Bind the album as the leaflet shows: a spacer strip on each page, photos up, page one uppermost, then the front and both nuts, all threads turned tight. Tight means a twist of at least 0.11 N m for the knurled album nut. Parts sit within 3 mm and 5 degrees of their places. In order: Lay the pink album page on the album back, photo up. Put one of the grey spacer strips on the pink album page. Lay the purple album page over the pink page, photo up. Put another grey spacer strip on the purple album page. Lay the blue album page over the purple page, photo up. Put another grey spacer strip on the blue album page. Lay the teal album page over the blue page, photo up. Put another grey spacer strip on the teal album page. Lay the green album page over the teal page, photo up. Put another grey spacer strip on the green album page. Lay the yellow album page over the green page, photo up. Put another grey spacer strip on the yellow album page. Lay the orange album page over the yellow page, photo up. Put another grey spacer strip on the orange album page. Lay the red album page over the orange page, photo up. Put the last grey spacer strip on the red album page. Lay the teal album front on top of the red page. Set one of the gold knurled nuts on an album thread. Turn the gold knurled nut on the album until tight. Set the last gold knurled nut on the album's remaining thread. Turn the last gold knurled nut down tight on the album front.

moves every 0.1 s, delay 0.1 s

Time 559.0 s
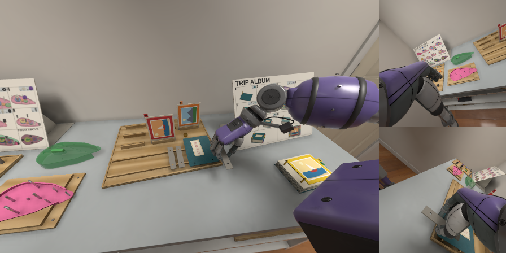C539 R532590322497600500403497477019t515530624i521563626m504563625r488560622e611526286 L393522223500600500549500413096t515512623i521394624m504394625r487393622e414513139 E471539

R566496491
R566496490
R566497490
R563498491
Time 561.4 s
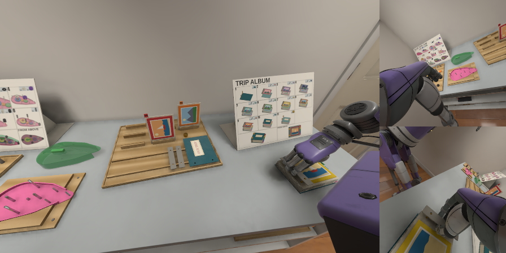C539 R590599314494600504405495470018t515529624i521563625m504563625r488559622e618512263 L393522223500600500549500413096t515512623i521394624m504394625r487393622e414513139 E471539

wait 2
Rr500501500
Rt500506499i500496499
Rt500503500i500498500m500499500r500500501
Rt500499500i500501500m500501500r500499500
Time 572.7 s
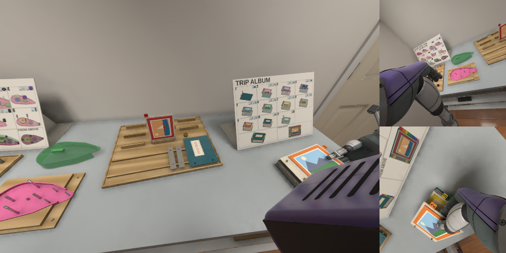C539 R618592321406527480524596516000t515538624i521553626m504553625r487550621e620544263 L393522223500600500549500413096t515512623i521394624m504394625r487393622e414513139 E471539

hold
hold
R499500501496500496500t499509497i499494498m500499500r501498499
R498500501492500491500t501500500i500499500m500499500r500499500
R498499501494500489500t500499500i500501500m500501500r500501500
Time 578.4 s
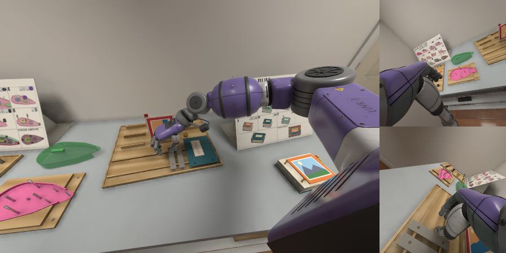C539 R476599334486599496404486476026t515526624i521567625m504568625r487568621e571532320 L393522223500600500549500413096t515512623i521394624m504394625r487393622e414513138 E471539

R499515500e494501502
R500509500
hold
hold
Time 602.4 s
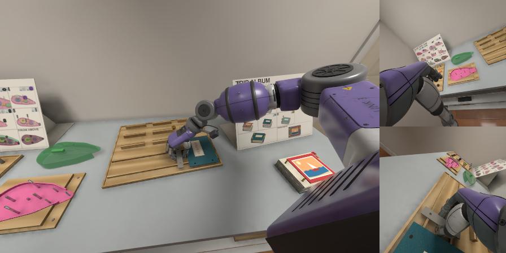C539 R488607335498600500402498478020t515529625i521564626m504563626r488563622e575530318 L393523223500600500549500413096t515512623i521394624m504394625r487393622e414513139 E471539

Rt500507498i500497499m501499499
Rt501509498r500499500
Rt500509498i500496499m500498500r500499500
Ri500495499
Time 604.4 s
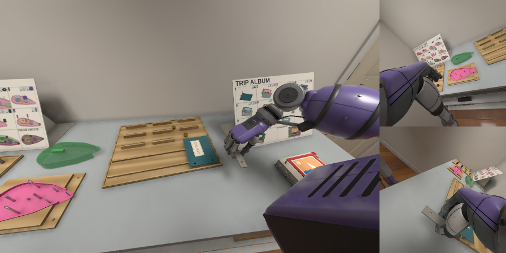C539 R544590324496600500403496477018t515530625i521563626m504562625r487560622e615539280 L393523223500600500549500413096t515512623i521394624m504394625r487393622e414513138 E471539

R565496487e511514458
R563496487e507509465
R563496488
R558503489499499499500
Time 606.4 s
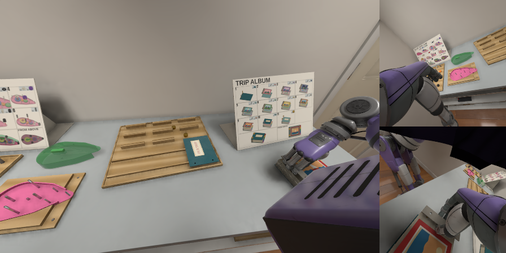C539 R589597315496600501406497467018t515530625i521563626m504562625r487560622e620548254 L393522223500600500549500413096t515512623i521394624m504394625r487393622e414513139 E471539

R500503500
R500502500t499508498m500499500
hold
hold
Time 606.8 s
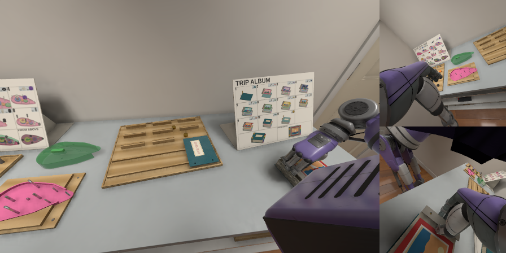C539 R589598315496600500405497468018t515530625i521563626m504563625r487560622e620548254 L393522223500600500549500413096t515512623i521394624m504394625r487393622e414513139 E471539

R500500500
Rt499506499i500496499m500499500
Rt500502500i500499500r500499500
Rt500499500i500501500m500501500r500501500
Rt500499500i500501500
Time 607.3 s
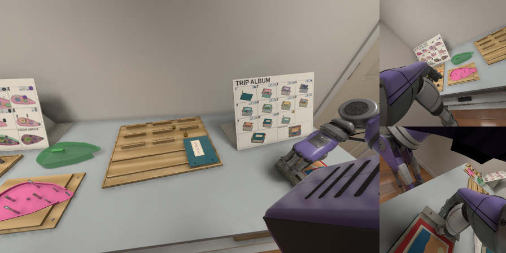C539 R589598315496600501405497468020t515528625i521564626m504563626r487561622e620548254 L393522223500600500549500413096t515512623i521394624m504394625r487393622e414513139 E471539

Rt500498500i500502500m500502500r500502500
Rt500498500i500503500m500503500r500503500
Rt500496500i500504500m500504500r500504500
Rt500495500
Rm500502500r500502500
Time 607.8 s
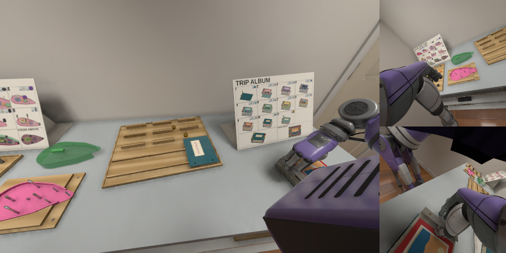C539 R589598315496600501405497468027t515526625i521568626m504567626r487564622e620548254 L393522223500600500549500413096t515512623i521394624m504394625r487393622e414513139 E471539

hold
hold
hold
R500489500t500499500
R500478500t500499499
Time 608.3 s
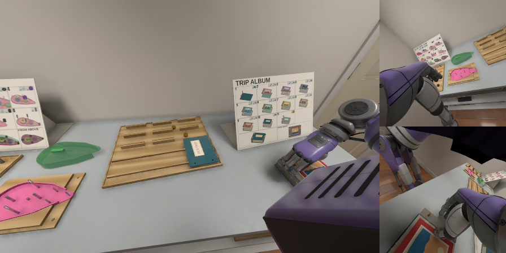C539 R589598314496600500405497468030t515523625i521569626m504568626r487565622e620548254 L393522223500600500549500413096t515512623i521394624m504394625r487393622e414513139 E471539

R500475500500499500500t500501500r500503500
R500479500t500502500
R500488500r500503500
Rt500502500
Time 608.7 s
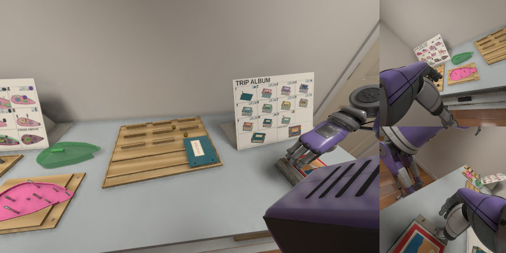C539 R589588315496600501406497467030t515524624i521569626m504568626r487568622e620548255 L393522223500600500549500413096t515512623i521394624m504394625r487393622e414513139 E471539

hold
hold
Rt499498501i500503500m500501500
Rt499484502i500519499m500511500r500504500
Rt500462497i500539494m500530498r500518500
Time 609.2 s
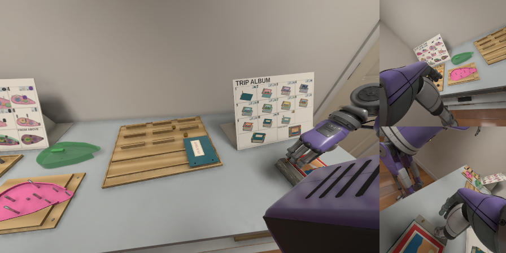C539 R589588314496600501406497467031t515524625i521571626m504569626r487569622e620548255 L393522223500600500549500413096t515512623i521394624m504394625r487393622e414513139 E471539

Rt500449486i500546487m500545491r500539495
Rt499459484i499538485m500547485r500551485
Rt499475485i500523487m500530487r501539485
Rt501490492i500512492m500515491
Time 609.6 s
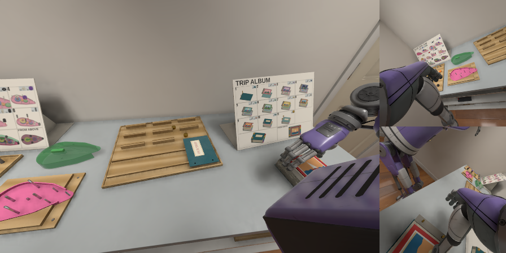C539 R589588314496600500406497467096t514471613i521622613m504620615r487616614e620548255 L393522223500600500549500413096t515512623i521394624m504394625r487393622e414513139 E471539

Rt501495495i500505496m500506495r500509494
hold
R495497501t500507506i500494506m500493506r500494505
R487492504500501500500t500512510i500488510m500488510r500489509
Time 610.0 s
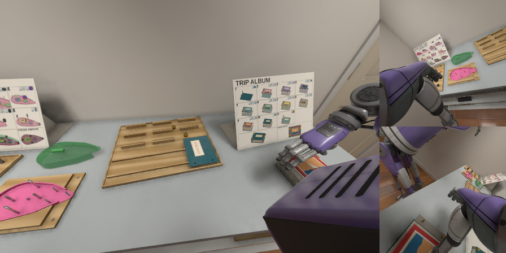C539 R589588314496600500406497467096t515464607i521630607m504629609r488630605e620548255 L393522223500600500549500413096t515512623i521394624m504394625r487393622e414513139 E471539

R474493508t500506505i500498501m500499500r500495505
R457498514500502500500t500498498i500497502m500499500e499492518
R445503517499502499500t500499499i500496503m500497503r500497502
R441504518499502499500i500495504m500496504
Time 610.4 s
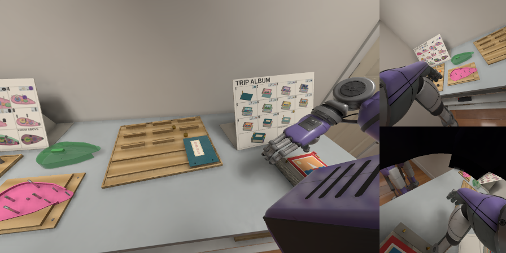C539 R575586319497600500405497469096t515470613i521623613m504623614r488623612e620546260 L393522223500600500549500413096t515512623i521394624m504394625r487393622e414513139 E471539

R441504518500503500500t500503502i500496503m500496504
R441504518500503501500t500503502i500498501m500498501
R440504518500503501500t500503502
R439504519500503500500t500500499i500498501m500498500
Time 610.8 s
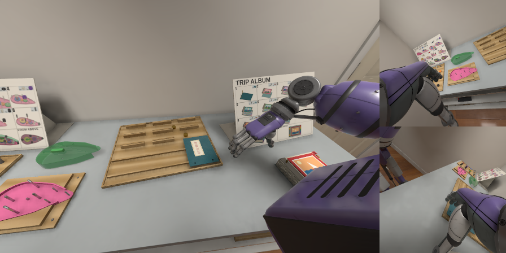C539 R549587327498600499404498472096t515474615i521618617m504618618r488619614e616540276 L393522223500600500549500413096t515512623i521394624m504394625r487393622e414513139 E471539

R439504519t500503501i500497501m500498500
R440504518500502501500t500501500i500499500m500500501
R444509517500503500500t500499500i500501499m500501500
R451516515500503500500
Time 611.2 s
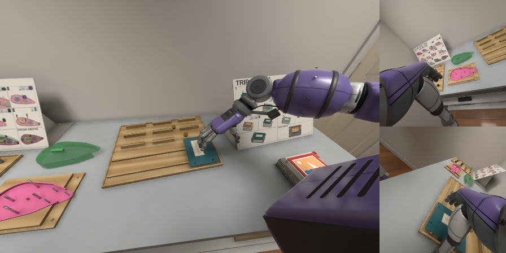C539 R523589334499600498403499476096t515477616i521615618m504617619r488618614e604530296 L393522223500600500549500413096t515512623i521394624m504394625r487393622e414513139 E471539

R463520512500503501500e472497527
R482522506i500501500 Le502498499
R495517502501501500500
R500508501
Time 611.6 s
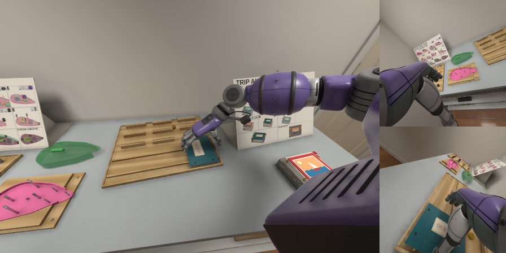C539 R511598338499600497402499479096t515476616i521617617m504618618r488618614e592528308 L393522223500600500549500413096t515512623i521394624m504394625r487393622e414513138 E471539

hold
hold
hold
R500512500t500502502r500498502
R499522500t500504502i500498501m500499500
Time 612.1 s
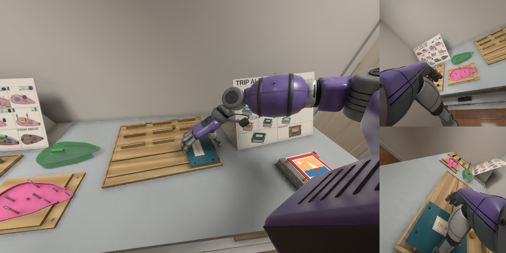C539 R511599338499600498402499479096t515476616i521618617m504618618r488618614e591528308 L393522223500600500549500413096t515512623i521394624m504394625r487393622e415513138 E471539

R498521500t500501501m500498502
R498514499500500501500t500501500i500499500m500499500
R497508499t500504501i500497501m500499500
R496504499t500501500i500501499m500499500
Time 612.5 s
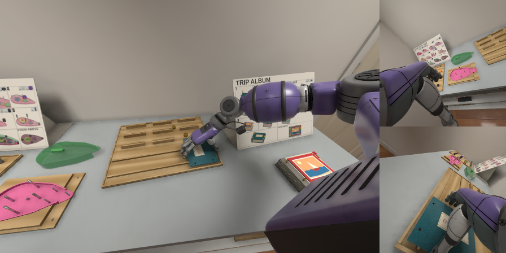C539 R510607338499600498402499479096t515478618i521616618m504616619r488617616e589530310 L393522223500600500549500413096t515512623i521394624m504394625r487393622e415513138 E471539

Rt500503501i500499501m500498501
Rt500506502i500498501m500498501r500495503
R500501500t500510504i500495502m500497501
Rt500510504i500495502m500497501
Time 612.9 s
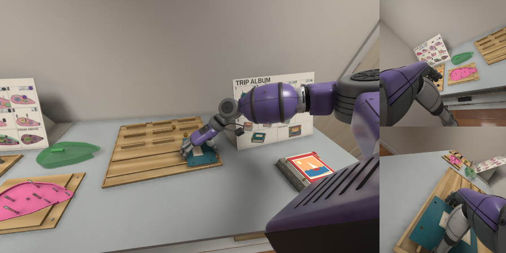C539 R509608338499600498402499479096t515479618i521615618m504615620r488615617e589530311 L393522223500600500549500413096t515512623i521394624m504394625r487393622e415513138 E471539

Rt500510504r500498501
hold
Rt500510503m500499501
R500502500i500497502m500498501r500498501
Rt499510503i500496502
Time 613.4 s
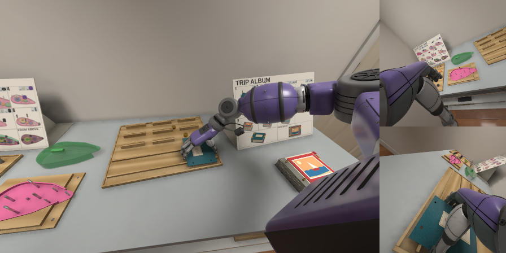C539 R509608338500600498402499479096t516482619i521612620m504612621r488611619e588530311 L393522223500600500549500413096t515512623i521394624m504394625r487393622e415513138 E471539

Rt499507502i500493503m500496502r500495501
R500501500t498507502r500495502
R500496500m500496501r500496501
R501490501500501500500
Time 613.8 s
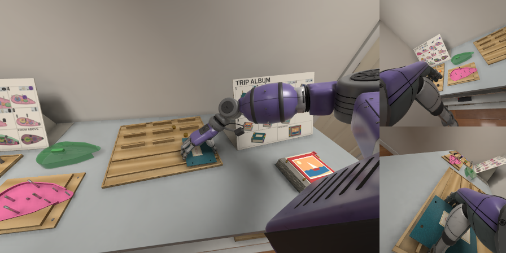C539 R509608338499600498402498479096t516483620i521612620m504612622r488611619e589530311 L393522223500600500549500413096t515512623i521394624m504394625r487393622e415513138 E471539

R501483501500503500500
R500477500500506500500
R501470499500511500500
R505465498500515500500
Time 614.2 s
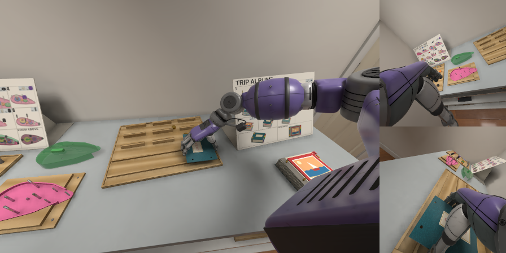C539 R509601338499600498401499483096t516483620i521612620m504612622r488611619e591528309 L393522223500600500549500413096t515512623i521394624m504394625r487393622e415513138 E471539

R515470492500517500500
R525478485500518500500
R536489478500517500500
R543497474499516500500e538533448
